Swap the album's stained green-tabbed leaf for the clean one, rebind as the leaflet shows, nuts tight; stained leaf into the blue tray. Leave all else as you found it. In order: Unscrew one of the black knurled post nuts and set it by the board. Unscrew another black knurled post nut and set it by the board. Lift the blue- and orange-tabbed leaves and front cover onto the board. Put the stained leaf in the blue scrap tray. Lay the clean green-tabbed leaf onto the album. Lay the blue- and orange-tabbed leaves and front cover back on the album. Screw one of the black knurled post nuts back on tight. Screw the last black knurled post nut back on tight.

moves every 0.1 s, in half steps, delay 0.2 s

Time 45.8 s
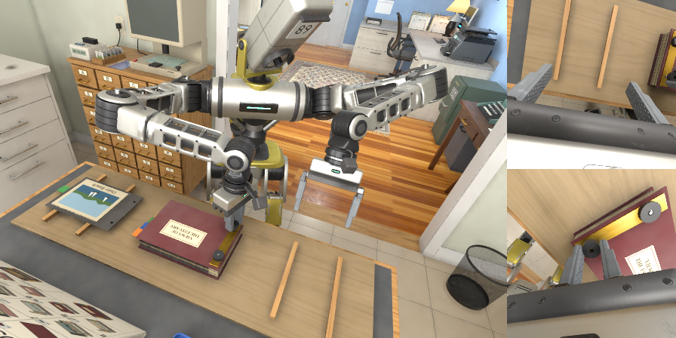C536 R498639375500600500437500422025e429575395 L548618366484590460407500537110e616555428

R524500462500566500500
R529500450498590501500
R527500442500604500500
R519500438499608498500e542494491 L498500501499502498460
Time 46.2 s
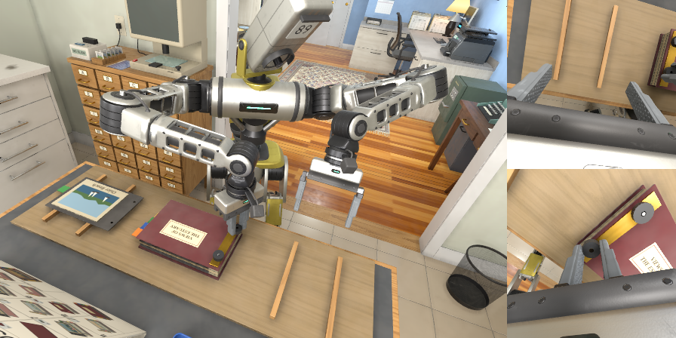C536 R502639369500600500413500451025e436575393 L548618366484590460407500537110e616555428

R506500435499608498500 L491502505495518494460
R498500434497610500500 L482506510490536488460
R486502436500610500500 L470508514485556481460
R478500435499610498500 L463510518482570476460
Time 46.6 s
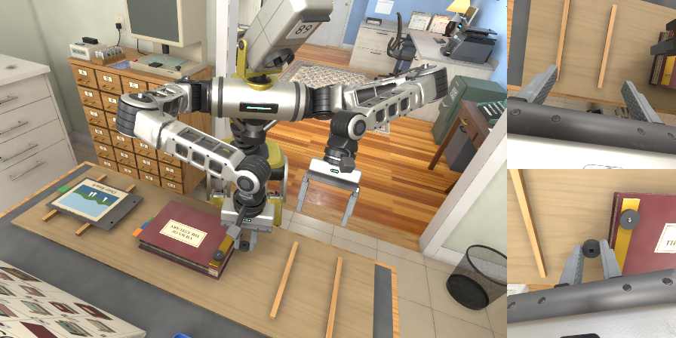C536 R505639356500600500405500530025e444575392 L547618367483590459411504545070e615555428

R476504439499610498500 L460510520480576472460e490498490
R478512448498610501500 L460510520476576471500e488494492
R486526465498610501500 L460510520474576472500e488496492
R492536478499610498500 L460512520474576472500e485498489
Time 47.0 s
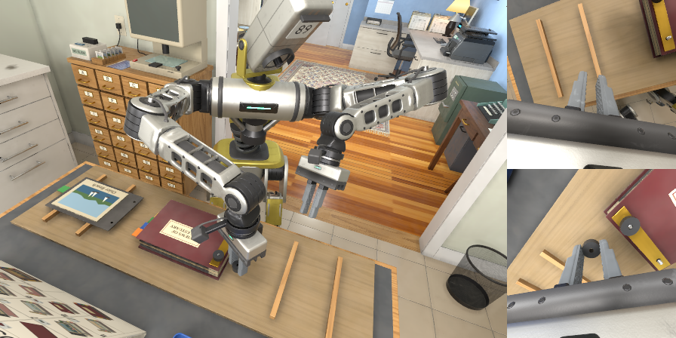C536 R500640342500600500459500591025e448577391 L539620371478587456448527581000e613555426

R495546488499606498500 L461512519473574470500e484496487
R497548497500598500500 L460510520472574469500e481494487
R500540500500578500500 L460510520470574467500e479492487
R500528500500554500500 L460510520468572467500e474490485
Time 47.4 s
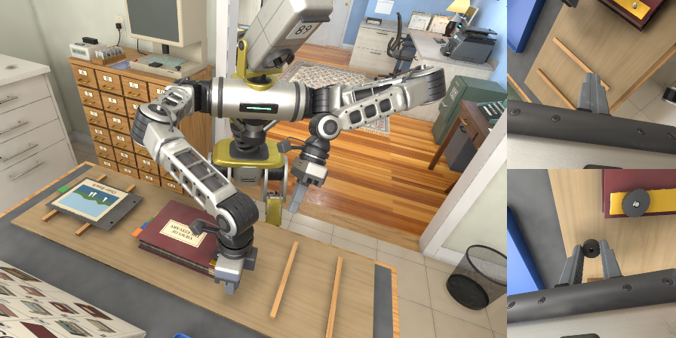C536 R499648338500600500538500593025e451581390 L530623375471584453506551586000e610554423

R500516500500528500500 L460508520468570467500e473486486
R501510502500510500510 L461510522468570467500e469486487
L461510519466570466500e466484487
R500500500500502500500 L461510519464568465500e460482486
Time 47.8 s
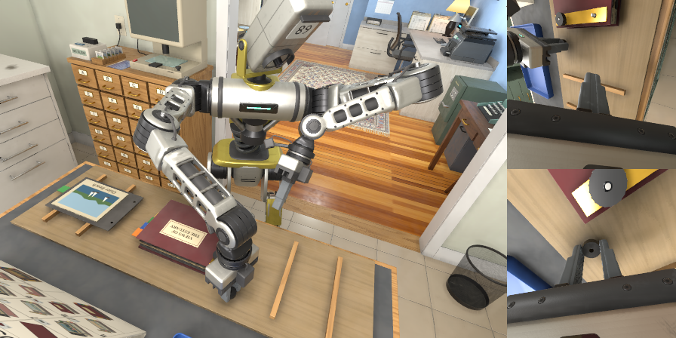C536 R499654338500600500567500574026e451582390 L521625379466580450561559553000e604551420

R500492500500516500500 L460512517464568465500e457482486
R500482500500536500500 L459516516464566465500e453484484
R500470500500562500500 L458520509461564465500e445490481
R500458500500584500500e504466505 L457524502461564465500e443496477
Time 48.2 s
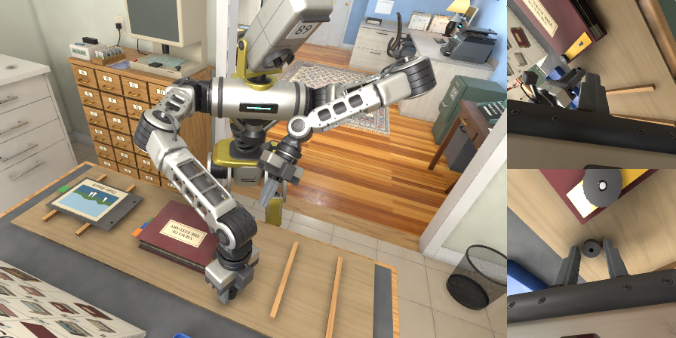C536 R499653338500600500574500568035e451581390 L512627383460576448589545498000e594547416

R500452500500598500500e505462506 L457534489462558467500e440506472
R498452501500604500500e504464507 L459540479466550471500e449526467
R495462509500606500500 L468538474475536479500e472540466
R491470518500608500500 L479528478484522487500e490540472
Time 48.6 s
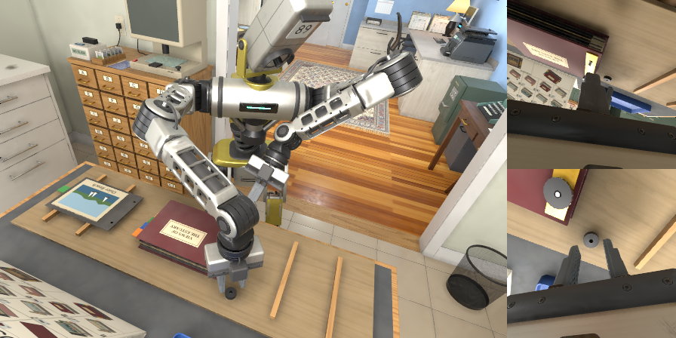C536 R499644338500600500600500509035e452574391 L503634383455571446584514448000e582549410

R486482527500608500500 L490514488492510494500e497524484
R481492534500606500500
R479498541502606499500
R477502542502606499500e464472516 L500500500
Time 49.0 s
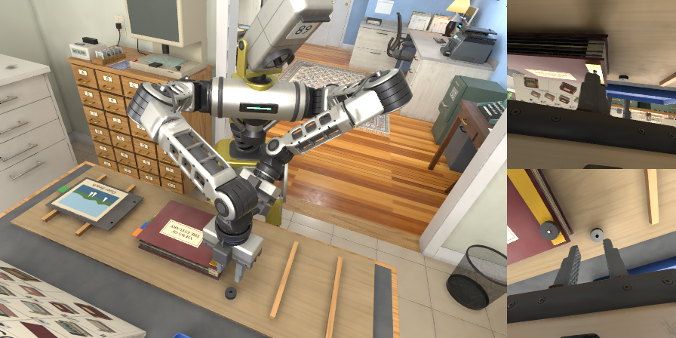C536 R496638342500600500576500435035e447566394 L499639379453570446576500435000e580554406

R477502542500602500500e463480515
R479502538500592500500e470478514
R484502528502570499500
R491500518502546499500
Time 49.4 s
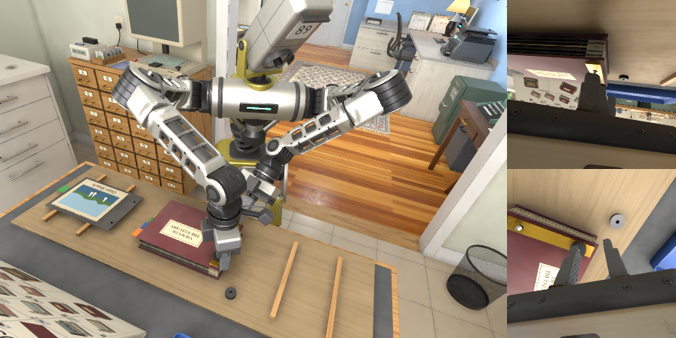C536 R491639351500600500508500400035e440560397 L499639379453570446576500435000e580554406

R496500508501522502500
R500500503
hold
hold
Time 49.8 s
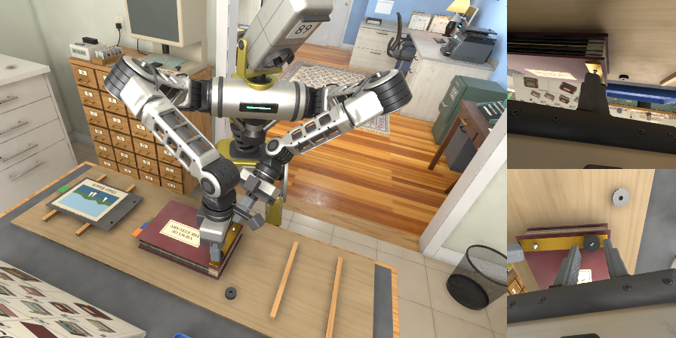C536 R490639355500600500479500402035e439558398 L499639379453570446576500435000e580554406

R499512498500506500500 L500508500
R500522497500510500500 L500516500e507524489
R502522499500512500500 L500516500e511530488
R500514500499512498465 L500510500e511524491
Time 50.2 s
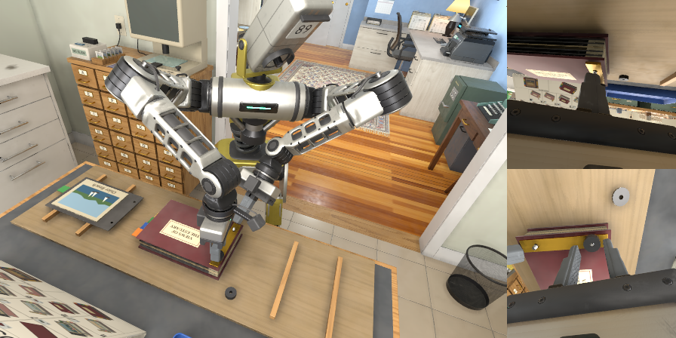C536 R490641355500600500476500403035e439559398 L499640379454570446576500435000e580557405

R500506500 L500508500e508516494
R500502500500494500500 L500508500
R500500500501452502500
R500500500500408500500 L501508502
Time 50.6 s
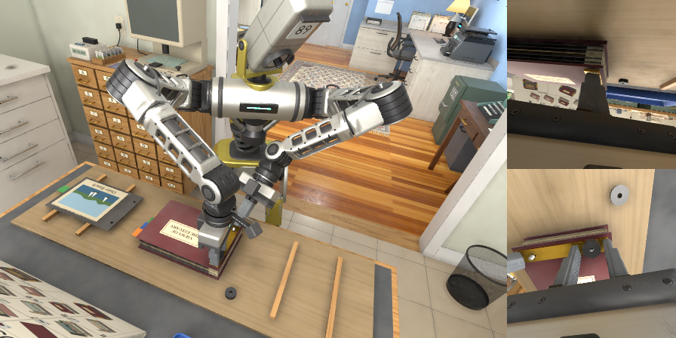C536 R490643355500600500471500404035e439560398 L499642379453569445576500435000e582561404

R500502500502388499500
R500500500500384500500
R500500500500382500500
R500500500500382500500
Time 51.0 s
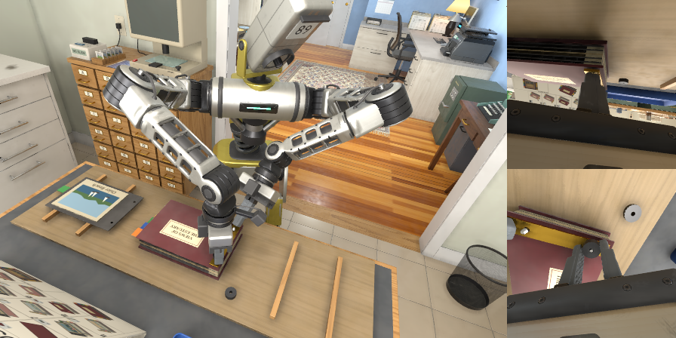C536 R490643355500600500536500407024e436564396 L499642379453569445576500435000e582561404

R500500500500382500500e493512498
R500500500500382500500
R500500500500384500500
R500500500500384500500
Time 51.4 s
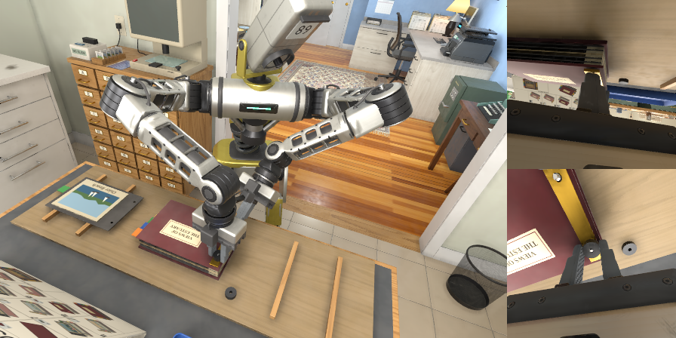C536 R490643354500600500595500469024e434568396 L499642379453569445576500435000e582561404

R498500501500384500500
R498500501498384501500
R498500501498382501500e496508498
R500500500500382500500
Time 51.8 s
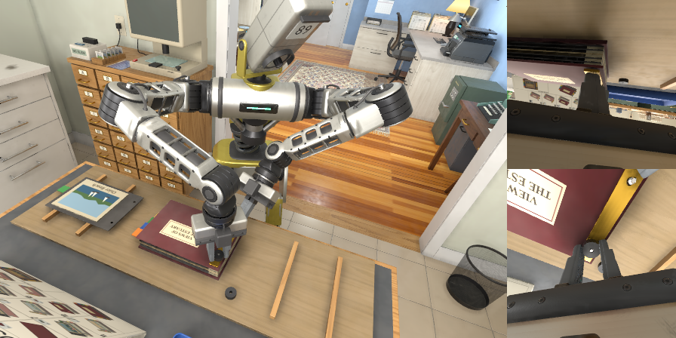C536 R490643354500600500585500553024e432572395 L499642379453569445576500435000e582561404

R500500500500384500500
R497500500500384500500
R497500500498384501500
R499500498498384501500e497506500
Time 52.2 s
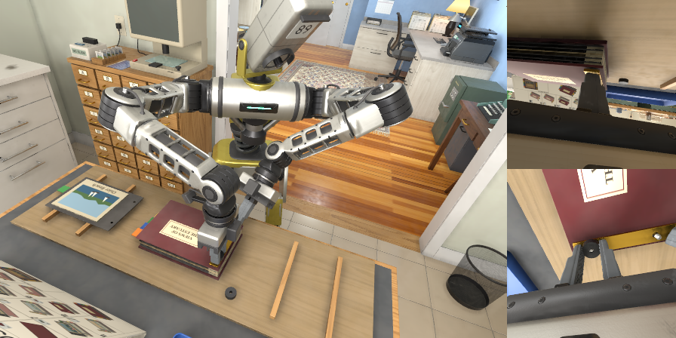C536 R490643355500600500513500599024e431574395 L499642379453569445576500435000e582561404

R499500498500382500500
R499500498500382500500
R499500498498384501500
R499500498500384500500
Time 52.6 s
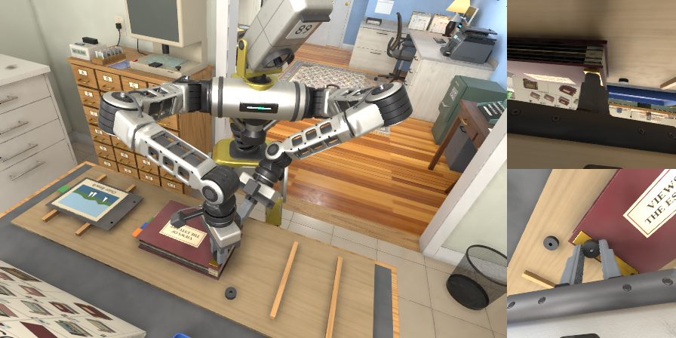C536 R490643355500600500432500573024e431577394 L499642379453569445576500435000e582561404

R499500498500384500500e502502499
R499500498500384500500
R499500498500384500500
R499500498500392500511
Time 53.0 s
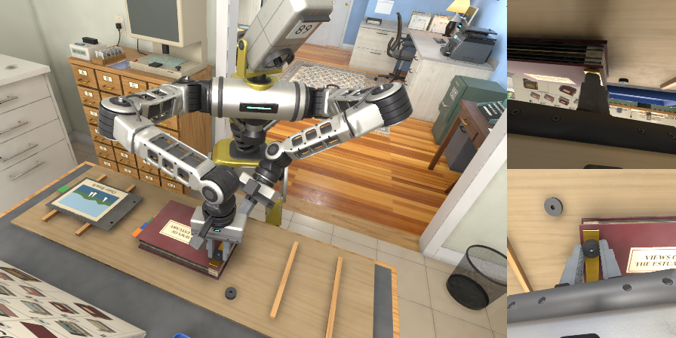C536 R490643355500600500400500495024e430578394 L499642379453569445576500435000e582561404

R500500500500432500500
R500500500500476500500
hold
R500500500500508500500
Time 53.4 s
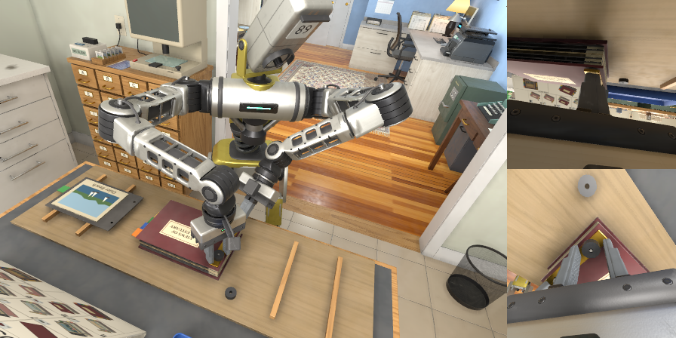C536 R490643355500600500422500437035e430580394 L499642379453569445576500435000e582561404

R500500500500548500500
R502502499500592500500
R502502499500612500500e501490502
R499500498500616500500
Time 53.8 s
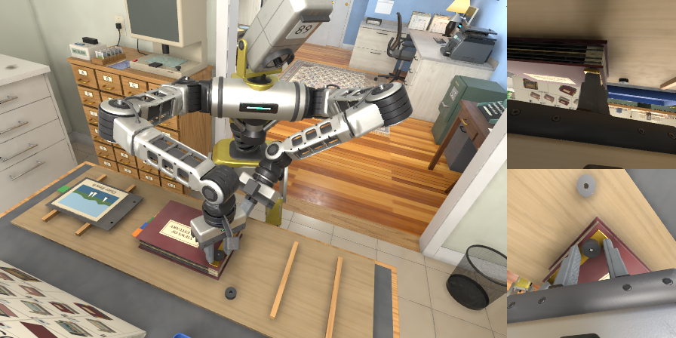C536 R490643355500600500409500458035e430580394 L499642379453569445576500435000e582561404

R500500500500616500500
R500502500500616500500e504486502
R500500500500616500500
R502498499500616500500
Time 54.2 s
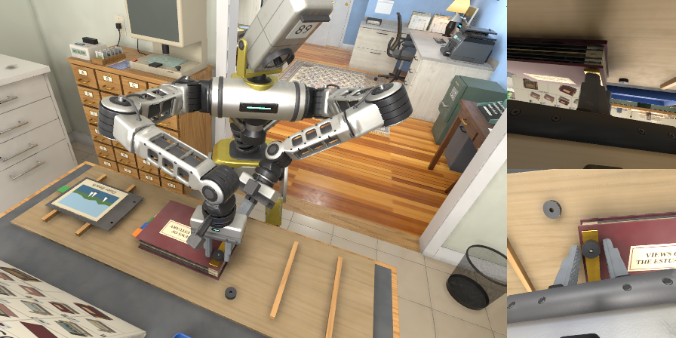C536 R490643355500600500409500542035e431577394 L499642379453569445576500435000e582561404

R502500499500616500500
R499500498500616500500
R499500498499616498500e504482502
R500502500499616498500
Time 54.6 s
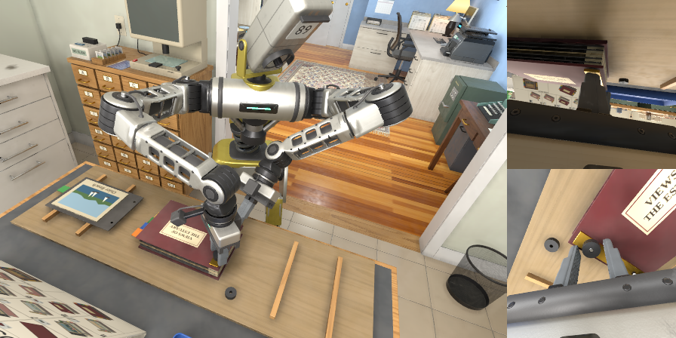C536 R490643355500600500474500597035e431575395 L499642379453569445576500435000e582561404

R500502500500616500500
R500500500500616500500
R500500500500616500500
R500500500500616500500
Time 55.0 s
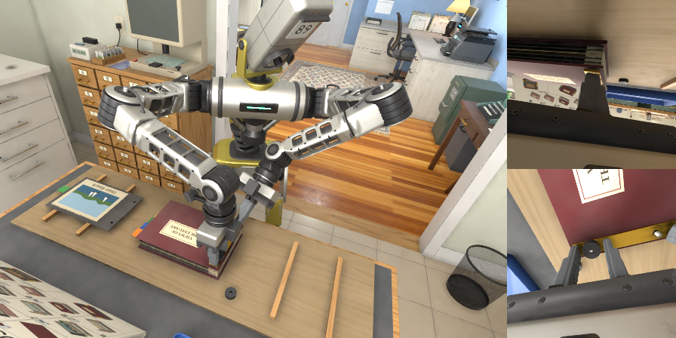C536 R490643355500600500558500581035e432572395 L499642379453569445576500435000e582561404

R499500498500616500500e508482504
R500500500500616500500
R500500500500616500500
R500500500500616500500
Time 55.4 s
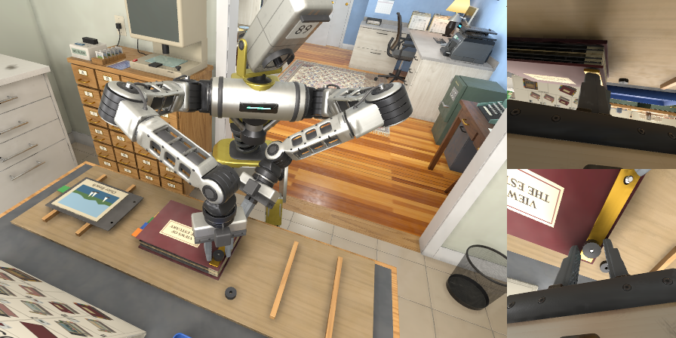C536 R490643355500600500600500508035e434568396 L499642379453569445576500435000e582561404

R502500499500616500500e511480504
R502500499500616500500
R499502498500616500500
R499502498500616500500
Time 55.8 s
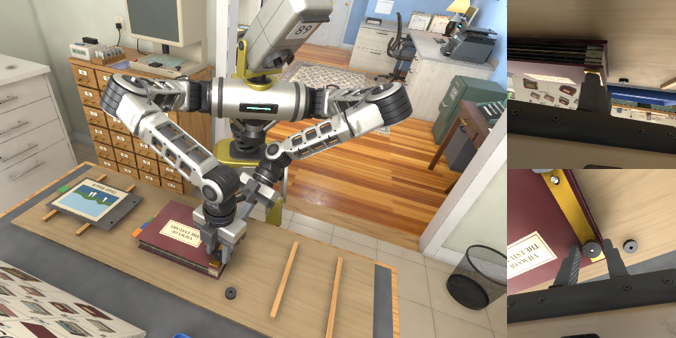C536 R490643355500600500570500428035e436565396 L499642379453569445576500435000e582561404

R500500500500616500500
R500500500500608500500e515476506
R500500500500568500500
R500500500500524500500
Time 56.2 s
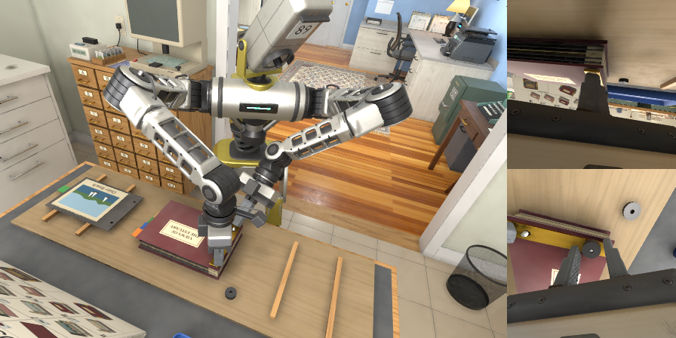C536 R490643355500600500490500401035e439560397 L499642379453569445576500435000e582561404

hold
hold
R500500497500452500465
R500502497500402500500
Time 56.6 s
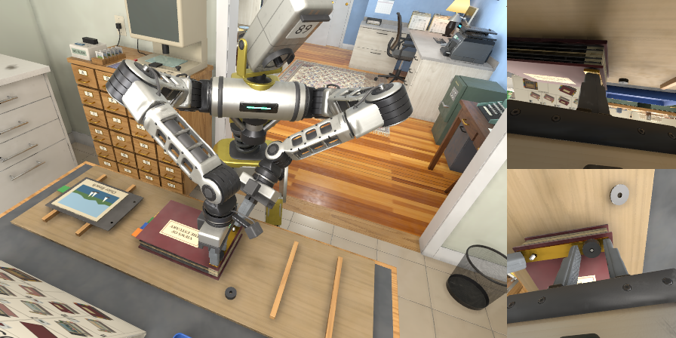C536 R490643355500600500470500405035e439560397 L499642379453569445576500435000e582561404

R499502498502384499500
R499502498500384500500
R499502498500384500500
R500502500500384500500
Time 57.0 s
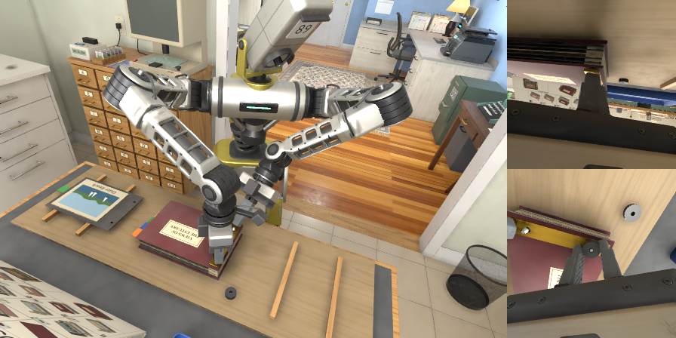C536 R490643355500600500537500407025e436564396 L499642379453569445576500435000e582561404

R500502500500384500500
R499502498500384500500e493514498
R499502498500384500500
R499502498500384500500
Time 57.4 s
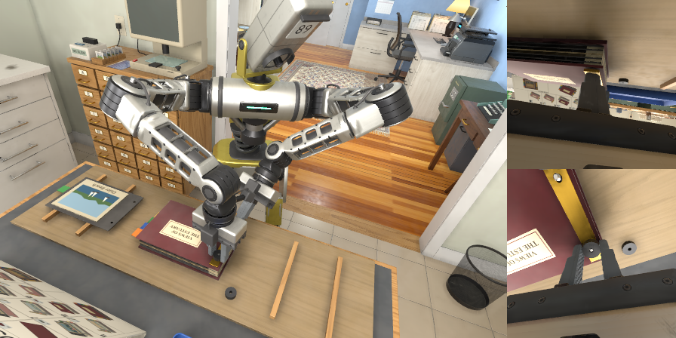C536 R490643354500600500595500469025e434568396 L499642379453569445576500435000e582561404

R499502498500382500500
R499502498500382500500
R499502498500384500500e496510498
R499502498500384500500
